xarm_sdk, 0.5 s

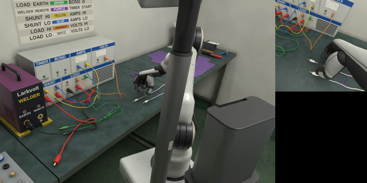R 582 -136 40, -9 28 -95, 95 30 0, 9, tips 25 45 155, 25 88 157, 9 62 105, -14 57 94, -30 55 85. Base. Camera -440 486 717, 75 -44 -49, -47 -88 8
arm.set_servo_cartesian([582.4, -136.2, 39.9, -179.7, -17.5, 107.4])
arm.set_gripper_position(54)
arm.move_thumb(24.6, 45.2, 154.6)
arm.move_index(25.1, 88.4, 157.0)
arm.move_middle(8.9, 62.0, 105.5)
arm.move_ring(-14.0, 57.3, 93.6)
arm.move_little(-30.5, 55.3, 84.8)
base.move(0.0, 0.0, 0.0)

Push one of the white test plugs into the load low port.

arm.set_servo_cartesian([582.1, -132.9, 31.7, -180.1, -17.9, 107.6])
arm.set_gripper_position(53)
arm.move_thumb(23.9, 44.6, 154.2)
arm.move_index(24.7, 88.8, 156.1)
arm.move_middle(8.8, 62.2, 105.8)
arm.move_ring(-14.2, 57.3, 93.3)
arm.move_little(-29.6, 55.4, 84.5)
base.move(0.1, 0.0, 0.0)
